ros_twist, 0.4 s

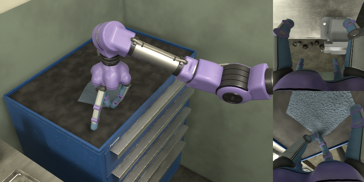R 670 -594 985, 4 -2 -100, -87 50 -4, 0, tips 0 -11 183, 126 0 172, 0 7 182, -126 0 172. L 737 21 1058, 0 0 -100, 6 -100 0, 195, tips 0 110 179, 110 0 179, 0 -110 179, -110 0 179. Camera 692 221 1723, -10 -76 -65, -99 13 0

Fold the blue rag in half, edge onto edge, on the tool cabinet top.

right_twist: {linear: {x: 0.035, y: -0.076, z: 0.083}, angular: {x: -0.04, y: -0.07, z: 0.00}}
right_gripper: {position: 0.000}
right_thumb: {thumb_x: 0.000, thumb_y: 0.000, thumb_z: 0.000}
right_index: {index_x: 0.000, index_y: 0.000, index_z: 0.000}
right_middle: {middle_x: 0.000, middle_y: 0.000, middle_z: 0.000}
right_ring: {ring_x: 0.000, ring_y: 0.000, ring_z: 0.000}
left_twist: {linear: {x: 0.000, y: 0.000, z: 0.000}, angular: {x: 0.00, y: 0.00, z: 0.00}}
left_gripper: {position: 0.195}
left_thumb: {thumb_x: 0.000, thumb_y: 0.000, thumb_z: 0.000}
left_index: {index_x: 0.000, index_y: 0.000, index_z: 0.000}
left_middle: {middle_x: 0.000, middle_y: 0.000, middle_z: 0.000}
left_ring: {ring_x: 0.000, ring_y: 0.000, ring_z: 0.000}
